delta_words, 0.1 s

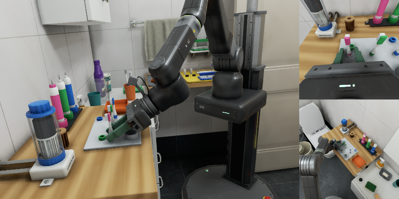R -133 286 569, -85 52 -13, -15 0 99, 34. Camera 313, -2 32 95, 100 7 0

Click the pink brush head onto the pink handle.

R right 0 close 34
